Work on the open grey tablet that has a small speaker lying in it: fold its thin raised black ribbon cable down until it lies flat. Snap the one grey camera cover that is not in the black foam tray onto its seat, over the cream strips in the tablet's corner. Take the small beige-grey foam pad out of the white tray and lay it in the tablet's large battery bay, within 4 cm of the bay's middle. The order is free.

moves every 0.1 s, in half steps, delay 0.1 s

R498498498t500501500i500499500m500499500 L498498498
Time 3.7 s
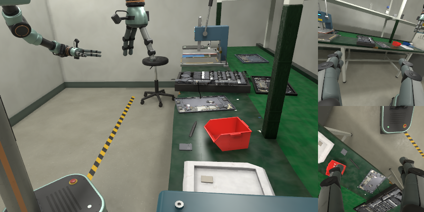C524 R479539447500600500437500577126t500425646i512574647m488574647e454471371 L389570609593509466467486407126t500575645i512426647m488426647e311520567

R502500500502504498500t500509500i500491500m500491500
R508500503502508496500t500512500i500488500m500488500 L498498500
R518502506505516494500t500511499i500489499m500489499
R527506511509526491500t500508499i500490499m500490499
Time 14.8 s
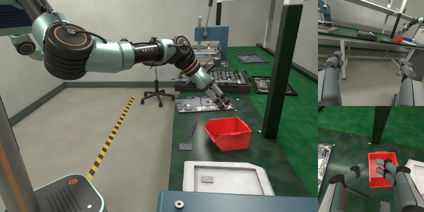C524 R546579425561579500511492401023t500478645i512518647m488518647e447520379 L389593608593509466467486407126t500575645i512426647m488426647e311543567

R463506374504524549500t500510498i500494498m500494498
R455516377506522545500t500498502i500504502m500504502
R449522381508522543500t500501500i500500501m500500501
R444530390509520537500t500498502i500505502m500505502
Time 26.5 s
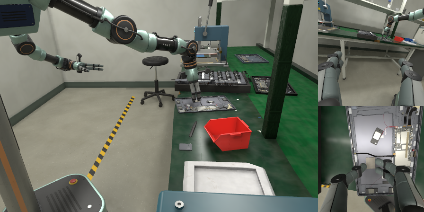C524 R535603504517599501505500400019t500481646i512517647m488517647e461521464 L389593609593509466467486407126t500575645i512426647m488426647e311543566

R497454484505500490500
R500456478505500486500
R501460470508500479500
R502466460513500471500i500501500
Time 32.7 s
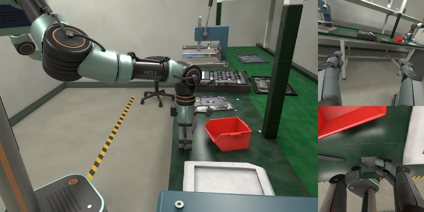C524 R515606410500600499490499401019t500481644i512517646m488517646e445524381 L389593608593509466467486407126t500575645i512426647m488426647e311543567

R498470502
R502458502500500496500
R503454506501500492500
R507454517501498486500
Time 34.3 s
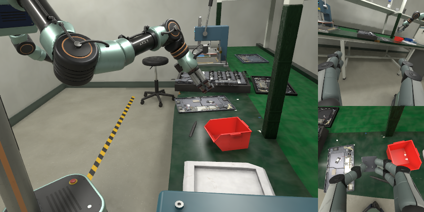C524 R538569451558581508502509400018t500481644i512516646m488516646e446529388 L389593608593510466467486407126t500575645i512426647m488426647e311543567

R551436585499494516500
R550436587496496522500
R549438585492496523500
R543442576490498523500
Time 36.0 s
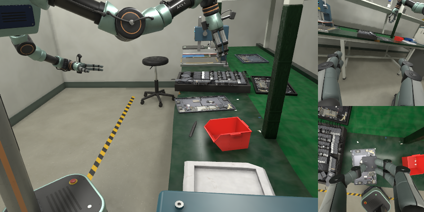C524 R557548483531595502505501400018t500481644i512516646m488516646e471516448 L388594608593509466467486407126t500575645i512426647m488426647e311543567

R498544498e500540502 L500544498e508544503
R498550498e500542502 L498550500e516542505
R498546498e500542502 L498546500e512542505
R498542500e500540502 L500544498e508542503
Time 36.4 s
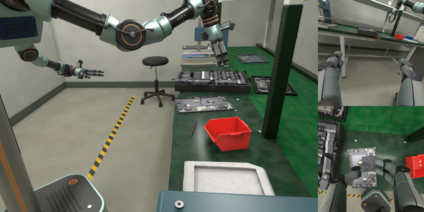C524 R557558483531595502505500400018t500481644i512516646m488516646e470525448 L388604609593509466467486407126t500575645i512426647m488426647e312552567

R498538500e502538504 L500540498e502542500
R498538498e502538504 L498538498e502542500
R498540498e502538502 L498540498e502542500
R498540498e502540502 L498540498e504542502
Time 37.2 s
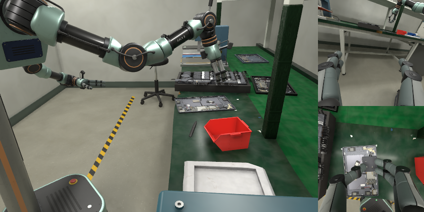C524 R557576483531595502505501400018t500481644i512516646m488516646e470542448 L389622609593509466467486407126t500575645i512426647m488426647e313569567

R498540498e502538502 L498540498e502542500
R498538500e502538504 L498538498e502542500
R498530500e502536504 L500532498e494542499
R498520498e504528504 L498520498e488536497
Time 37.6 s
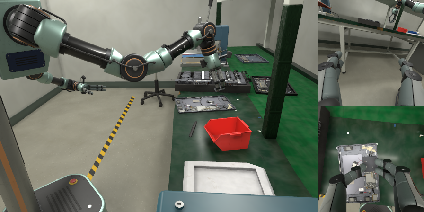C524 R557584483531595502505501400018t500481644i512516646m488516646e470551448 L389631608593509466467486407126t500575645i512426647m488426647e313578567

R498506498 L498506498
hold
hold
hold
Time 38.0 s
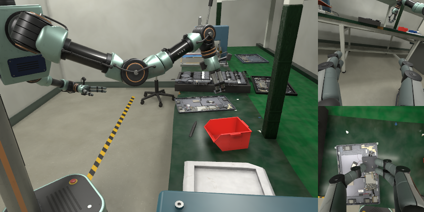C524 R557586483531595502505501400018t500481644i512516646m488516646e471555448 L388632608593509466467486407126t500575645i512426647m488426647e310583566

L500500500
R500502498
R508512497
R520522498
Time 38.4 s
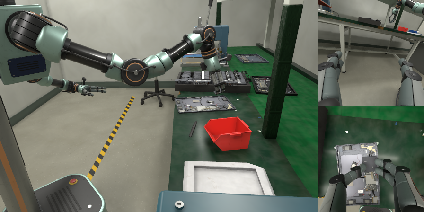C524 R557587483531595502505501400018t500481644i512516646m488516646e471555448 L389633609593509466467486407126t500575645i512426647m488426647e311583567

R532534497500498500500
R538542497
R536544497
R530540499
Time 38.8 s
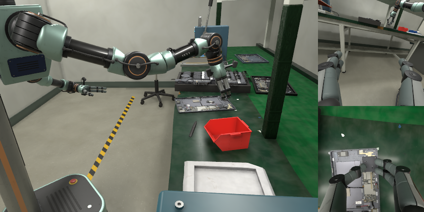C524 R564595482530595502506500400018t500481644i512516646m488516646e473550451 L389633609593509466467486407126t500575645i512426647m488426647e311583567

R518532498
R506526499
R500522498
R498516498
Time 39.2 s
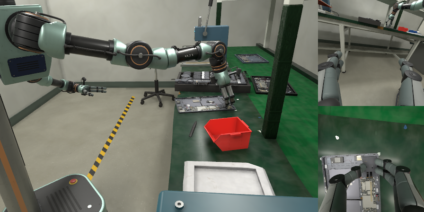C524 R568602482530595502506500400018t500481644i512516646m488516646e475541454 L389633609593509466467486407126t500575645i512426647m488426647e311583567

R498510498
R496506498498500500500
hold
hold
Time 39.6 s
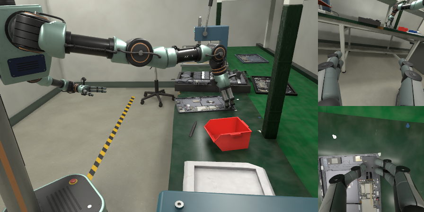C524 R568604482531595501506500400018t500480644i512516646m488516646e476539454 L389633609593509466467486407126t500575645i512426647m488426647e311583567

hold
hold
Rt500501500i500500499m500500499
Rt500497500i500505500m500505500
Rt500495501i500507501m500507501
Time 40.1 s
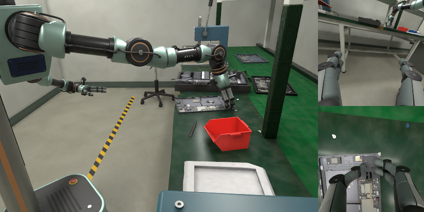C524 R568604482530595501506499400019t500480644i512516646m488516646e476539455 L389633609593509466467486407126t500575645i512426647m488426647e311583567

R498498498i500507501m500507501
Rm500507502
Rm500507501
Rm500507501
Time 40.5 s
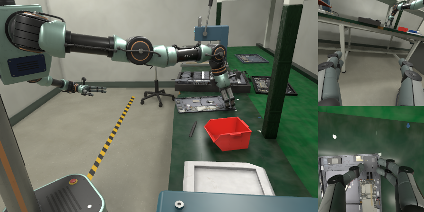C524 R568604483531595501506500400029t500476645i512524647m488520645e476537455 L389633609593509466467486407126t500575645i512426647m488426647e311583567

Rm500508502
Rm500508502
Rm500509502
R496498498m500509502
R498488502500500498500m500509502
R499480508502500496500m500503501
R499482508501500488500m500497500
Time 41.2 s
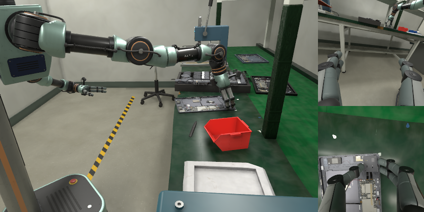C524 R568603483531595501506499400033t500476645i512524647m488528647e476538455 L389633609593509466467486407126t500575645i512426647m488426647e311583567

R497492506502500482500m500495499
R495502506502500476500
R497500508503500472500
R495502508503500470500
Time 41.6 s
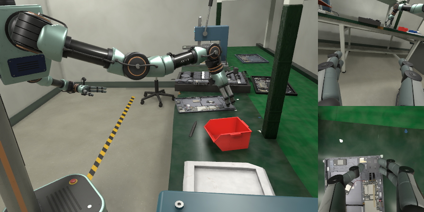C524 R569601484542591502506500400032t500476645i512524647m488525647e471553452 L389633609593509466467486407126t500575645i512426647m488426647e311583567

R497504508503500468500m500499500
R499504508503500470500
R499504508503500470500
R498502504502500476500
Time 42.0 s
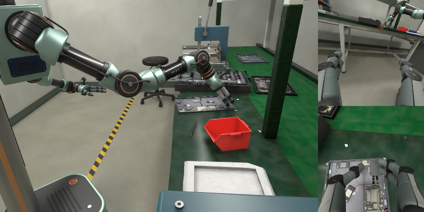C524 R569602486559581504506500400031t500476645i512524647m488524647e464566447 L389633609593509466467486407126t500575645i512426647m488426647e311583567

R498502504501500484500
R498498502501500490500
hold
hold
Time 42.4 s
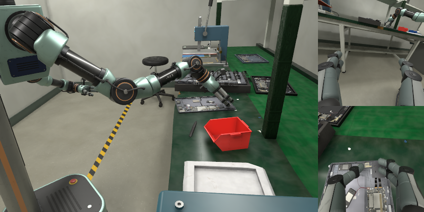C524 R569602488570571505506501400031t500476645i512524647m488524647e459571446 L389633609593509466467486407126t500575645i512426647m488426647e311583567

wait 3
R500502498
R500506498
R500510498
R498514500
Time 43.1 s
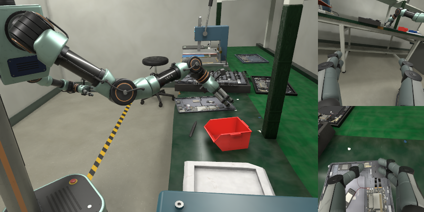C524 R569602488571571505506501400031t500476645i512524647m488524646e459572446 L389633609593509466467486407126t500575645i512426647m488426647e311583567

R498518500
R498522498
R498524498m500500501
R498528498
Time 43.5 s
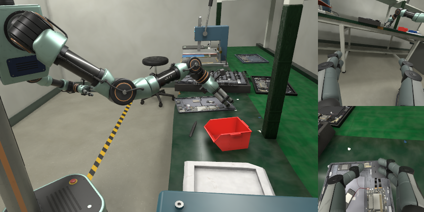C524 R569603488572570504506500400031t500476645i512524647m488524646e459572446 L388633609593509466467486407126t500575645i512426647m488426647e311583567

R498530500
R498532500m500501502 L502498498
R500502498502500502500
hold
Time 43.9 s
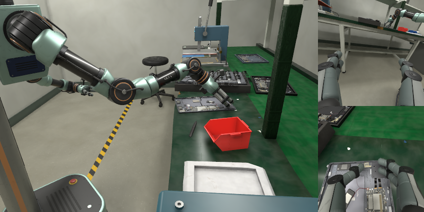C524 R569603488572569504506499400031t500476645i512524647m488524645e459572446 L388633609593509466467486407126t500575645i512426647m488426647e312583567

R502504496502500502500m500500502
hold
hold
R498506498
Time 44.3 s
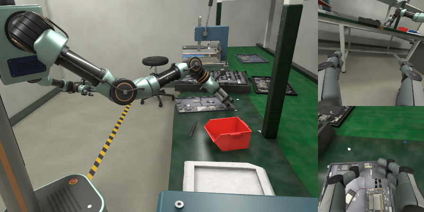C524 R569603488571570504506500400031t500476645i512524647m488523647e459572446 L389633609593509466467486407126t500575645i512426647m488426647e311583567

R498502498502500502500m500501500
R496492498
R498484498
R498476498m500500499
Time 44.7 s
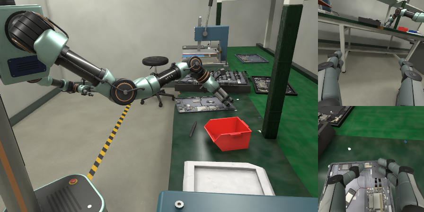C524 R569602488571571504506500400031t500476645i512524647m488524648e459572446 L389633609593509466467486407126t500575645i512426647m488426647e311583567

R498478498
R498488498
hold
hold
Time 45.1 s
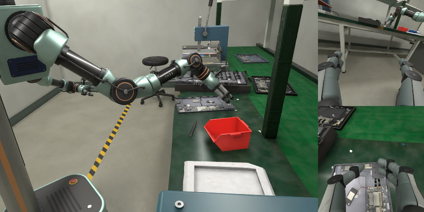C524 R569599488571571505506501400031t500476645i512524647m488524647e460571446 L389633609593509466467486407126t500575645i512426647m488426647e311583567

R498486498
R496470498t500496500i500504500m500504500
R488456495502498498500t500487500i500512500m500513500
R479450490504496498500t500481500i500518500m500519500
R465440485508492499500i500515500m500515500
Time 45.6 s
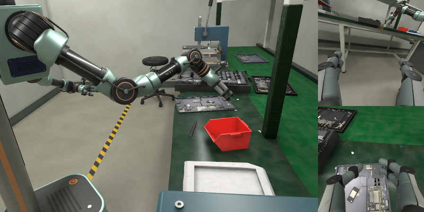C524 R568594488571570505506501400040t500471646i512528647m488528647e460571445 L389633609593509466467486407126t500575645i512426647m488426647e311583567

R456430480510490497500
R448426479511488495500
R448424479512488495500
R451432482510490497500
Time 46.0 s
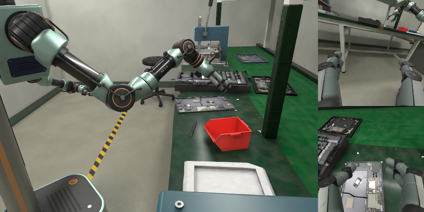C524 R560580484572568514513507401069t500456645i512542647m488542647e459574434 L389633608593509466467486407126t500575645i512426647m488426647e311583567

R461444484508492499500
R471458487506494499500
R481470490506496499500
R491484493
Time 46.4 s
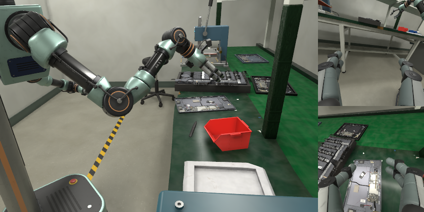C524 R551568482572565523519513403069t500456645i512543647m488543647e459573423 L389633608593509466467486407126t500575645i512426647m488426647e311583567

R496494498500498500500
hold
hold
hold
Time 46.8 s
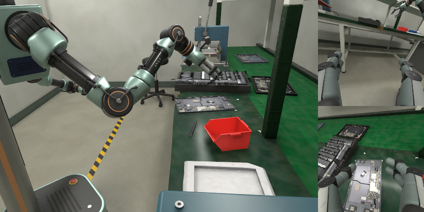C524 R550566481572565525521514403069t500456645i512543647m488543647e460573421 L389633609593509466467486407126t500575645i512426647m488426647e311583567

hold
hold
hold
hold
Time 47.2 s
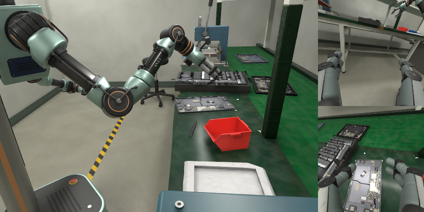C524 R550566481572565525521514403069t500456645i512543647m488543647e460573421 L389633608593509466467486407126t500575645i512426647m488426647e311583567

hold
hold
hold
hold
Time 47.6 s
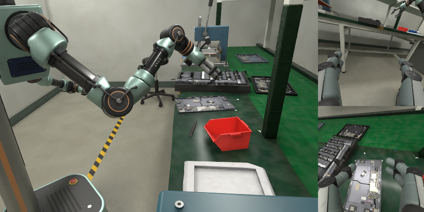C524 R550566481572565525521514403069t500456645i512543647m488543647e460573421 L389633608593509466467486407126t500575645i512426647m488426647e311583567

done
